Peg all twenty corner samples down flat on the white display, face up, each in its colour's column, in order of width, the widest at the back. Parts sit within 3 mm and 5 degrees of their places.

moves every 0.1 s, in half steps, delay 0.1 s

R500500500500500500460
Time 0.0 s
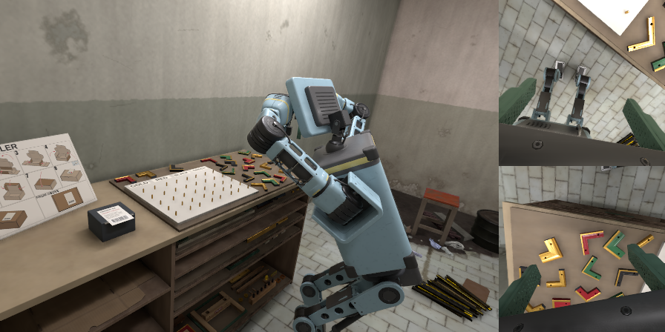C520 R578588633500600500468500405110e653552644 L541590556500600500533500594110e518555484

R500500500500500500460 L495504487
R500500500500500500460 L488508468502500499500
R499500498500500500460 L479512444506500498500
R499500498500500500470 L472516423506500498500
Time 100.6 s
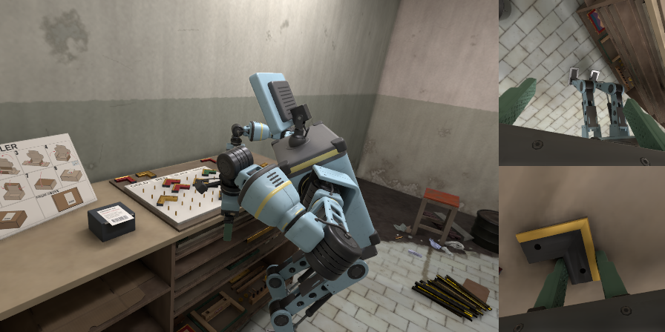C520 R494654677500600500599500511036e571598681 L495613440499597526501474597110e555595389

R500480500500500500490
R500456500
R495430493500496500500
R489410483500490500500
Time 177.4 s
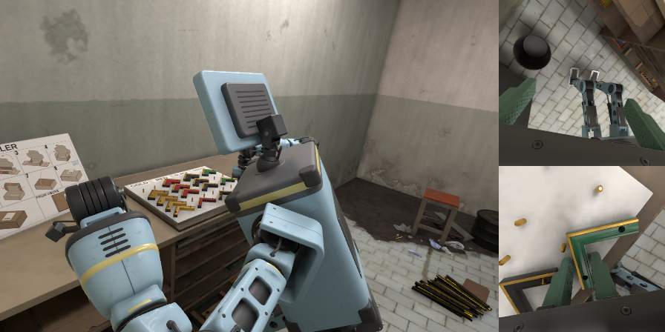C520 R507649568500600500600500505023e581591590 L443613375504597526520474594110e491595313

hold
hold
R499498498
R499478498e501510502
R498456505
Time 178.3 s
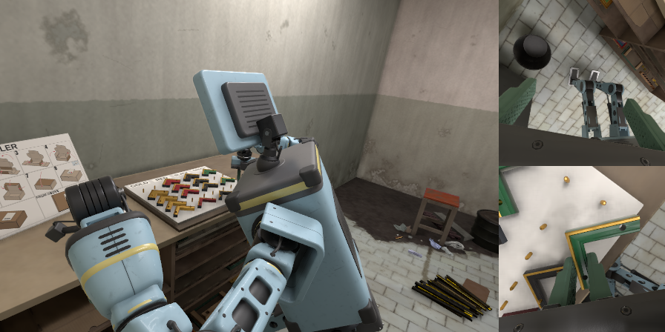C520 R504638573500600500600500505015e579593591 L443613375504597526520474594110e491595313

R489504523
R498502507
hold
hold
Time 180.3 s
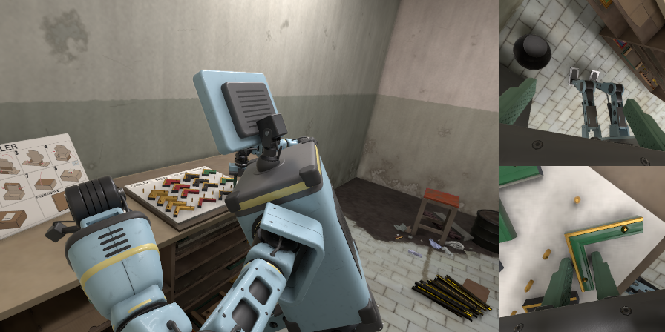C520 R502650578499600499600501506025e579592591 L443613375504597526520474594110e491595313

R499472498501500497500e497508503
R503446503e496508501
R520460525e522496490
R532490542e540488481
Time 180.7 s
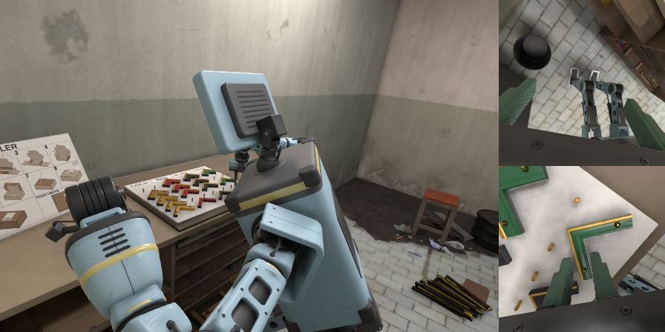C520 R503645578500600500600500506023e579593591 L443613375504597526520474594110e491595313

R524514532e533494486
R509530512
R501536502
R500534500501500502500
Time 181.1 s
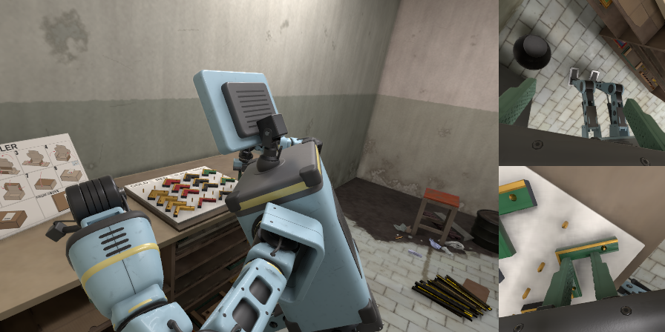C520 R507647584500600500600500505023e584591588 L443613375504597526520474594110e491595313

R500530500
hold
hold
hold
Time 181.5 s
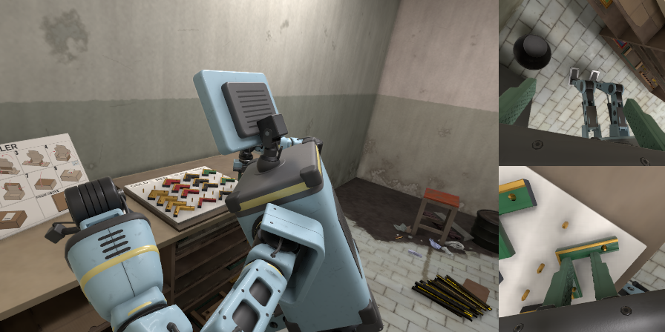C520 R507647584499600501600501506023e585591588 L443613374504597526520474594110e491595313

R500500500
R502474506496502501500
R506456528498514501500
R513456548500528500514e511498494
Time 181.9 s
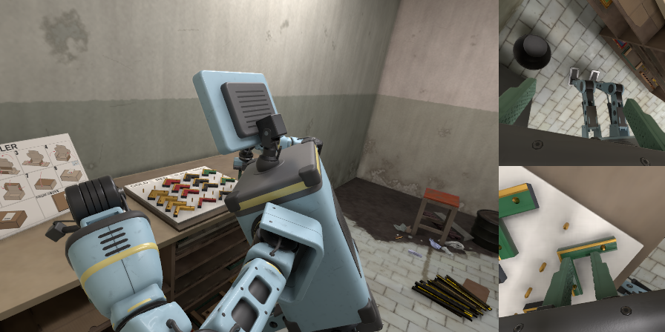C520 R507644585499600500600501504023e585591588 L442613375504597526520474595110e491595313

R516472562500536500500e511500494
R516486569500536500500e509498495
R516496567500536500500e505496496
R518500566500538500500e505496496
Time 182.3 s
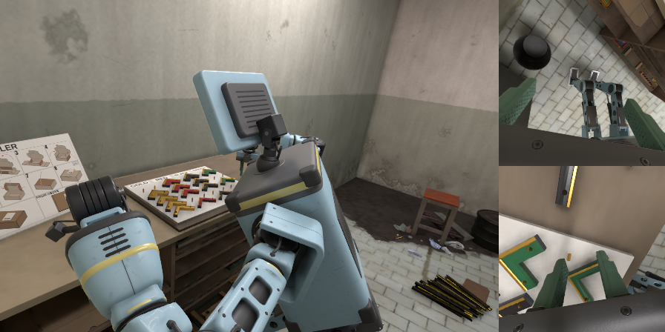C520 R510638597500600500598500482037e587590587 L443613375504597526520474594110e491595313

R518506566500536500500e502500499
R518512566500536500500
R514512563500534500500
R515512558501532497500
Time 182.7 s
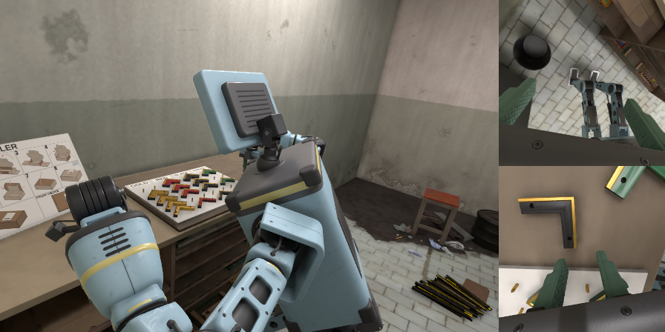C520 R514639611499600500589500455037e588590587 L443613375504597526520474594110e491595313

R511508547502524499500
R507504531502516499500
R504500516500508500500
R501500504
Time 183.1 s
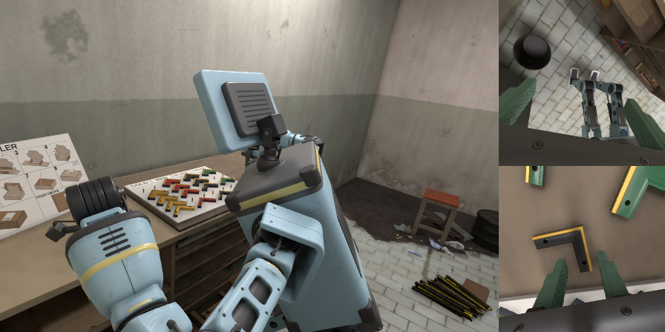C520 R517641622500600500579500439037e586589587 L443613375504597526520474594110e491595313

hold
hold
R495514493
R490532489
R490544491e495510504
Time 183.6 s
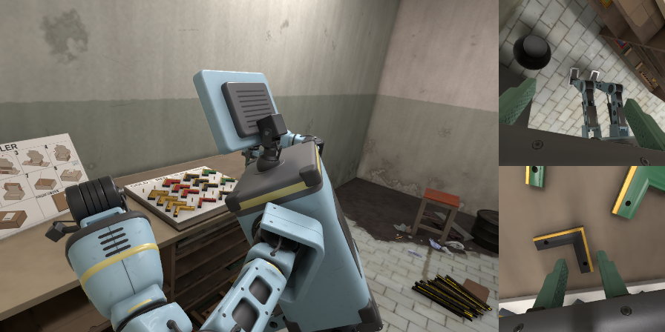C520 R517642621500600500579500439037e586589587 L443613375504597526520474594110e491595313

R496548495
R499540498
R502530499
R500514500
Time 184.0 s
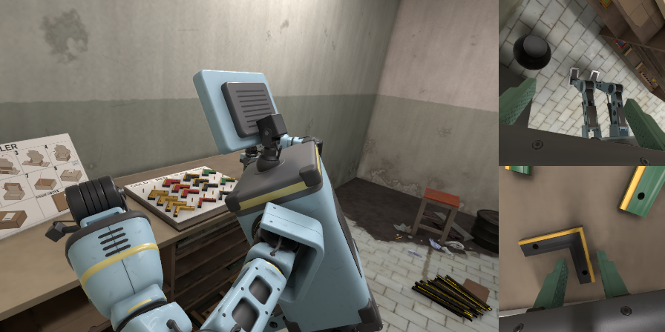C520 R516651620500600500579500439037e585591588 L443613375504597526520474594110e491595313

R500504500
hold
R500500500502500499463
hold
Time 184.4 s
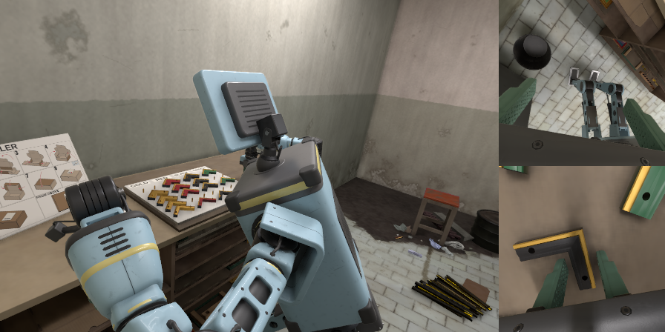C520 R516654620500600500579500439037e585591588 L443613375504597526520474594110e491595313

hold
hold
hold
hold
R500488500
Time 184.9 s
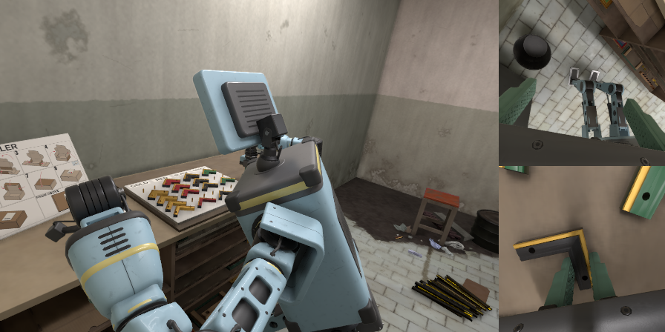C520 R516654620500600501579500439020e585591588 L443613375504597526520474594110e491595313

R500464500
R496438495500496500500
R491418488500486500500e498500501
R489420481500474500500e489508506
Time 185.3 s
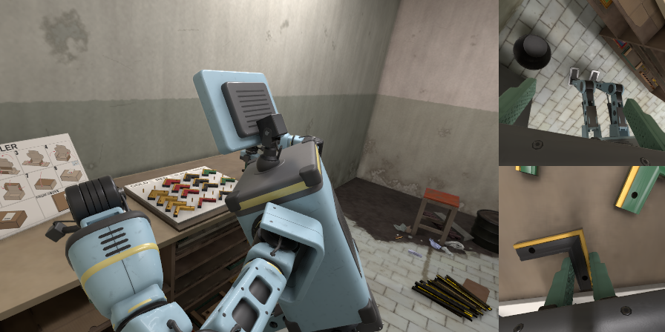C520 R515646620500600501580500439020e586590588 L443613375504597526520474594110e491595313

R484446474497466499500e489506506
R482470473497462499500e488502507
R481488471500462500500e489504506
R481496471500462500500
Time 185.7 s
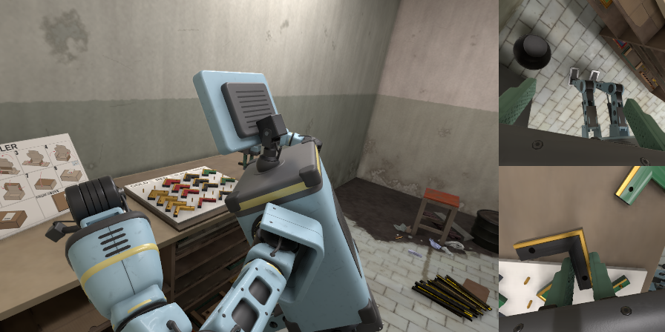C520 R512634615501600500591499459020e584591589 L443613375504597526520474594110e491595313

R482502473500462500500
R482502473500462500500
R482500473500462500500
R483500470500462500500
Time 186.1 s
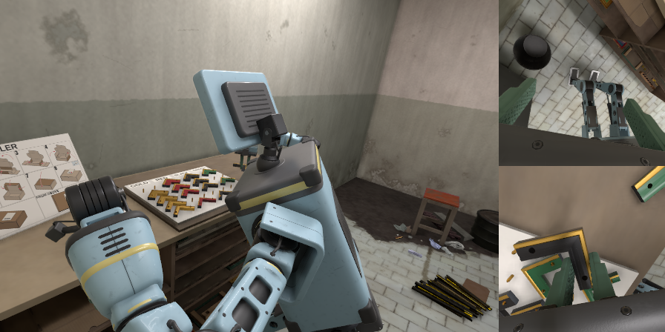C520 R507633608500600500600500491020e582591590 L443613375504597526520474594110e491595313

R481500471500462500500
R482500473498462501500
R482500473498464501500
R483500472500464500500
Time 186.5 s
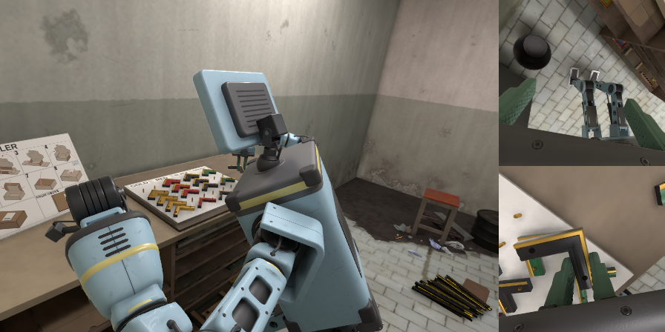C520 R504633602500600500598500519020e579592591 L443613375504597526520474594110e491595313

R483500472500462500500e481510507
R482500473500462500500
R481500471500462500500
R482500473500464500500
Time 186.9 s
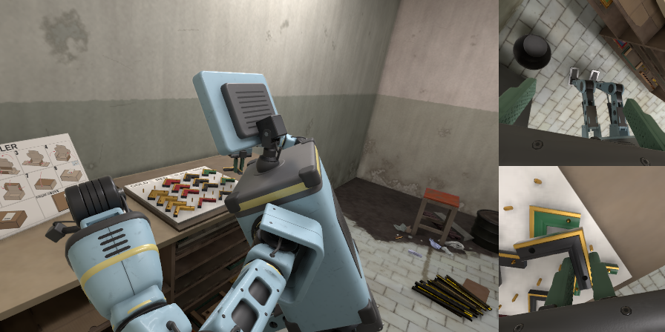C520 R500634596500600500590500543020e575593592 L443613375504597526520474594110e491595313

R483500472500464500500
R482500473500462500500
R481500471498462501500
R482500473498462501500
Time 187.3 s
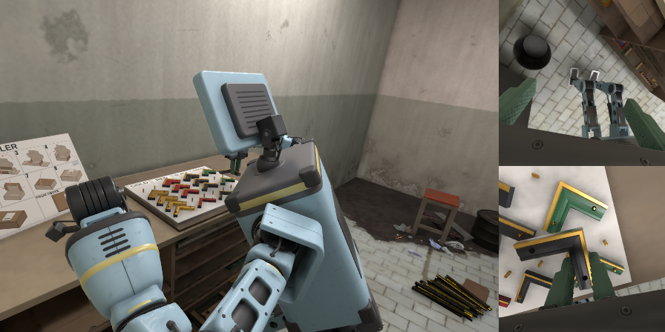C520 R495633589500600500572499569020e571594594 L443613375504597526520474594110e491595313

R482500473500462500500
R483500472500464500500
R483500472500462500500
R482502473500462500500
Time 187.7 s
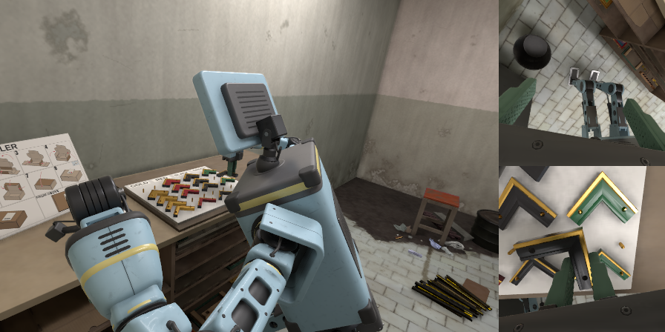C520 R492633584500600500553500585020e566596595 L443613375504597526520474594110e491595313

R481504471500462500500
R481508471500462500500
R482514473500462500500
R482518473498464501500
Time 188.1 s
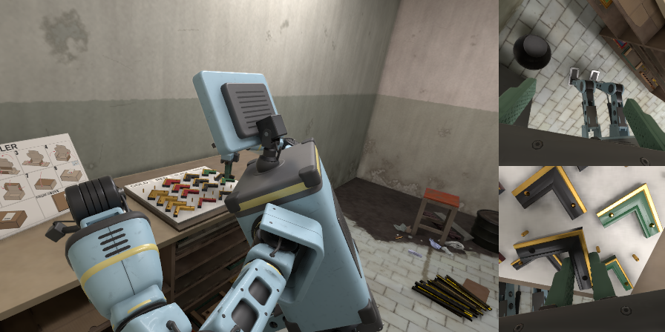C520 R488634578501600500526500597020e560597597 L443613375504597526520474594110e491595313

R483520472498464501500
R487516477500470500500
R489508483501478502500
R492502490501488502500
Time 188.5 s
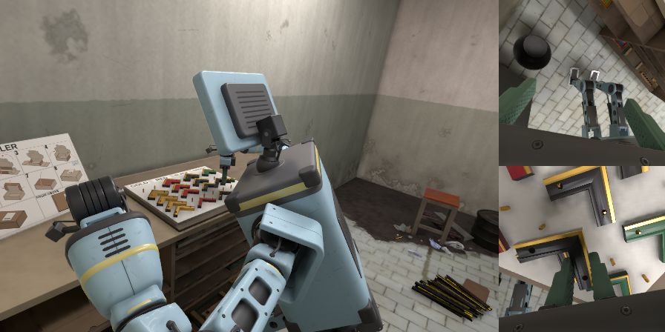C520 R484638572500600500498500600020e556599597 L443613375504597526520474594110e491595313

R497500497500494500500
hold
hold
R491508505
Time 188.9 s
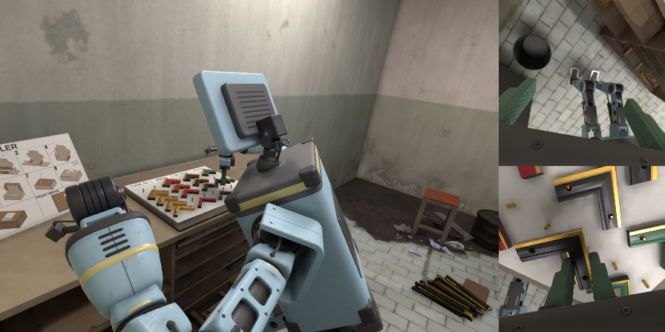C520 R484639571500600500494500600020e554599597 L443613375504597526520474594110e491595313

R483516511
R484522508
R491524505
R497520503
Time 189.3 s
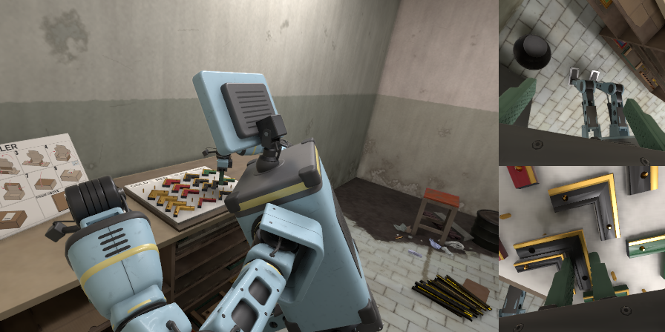C520 R481642572500600500494500600020e553600598 L443613375504597526520474594110e491595313

R498514501
R500514500
R500516500
R500518500
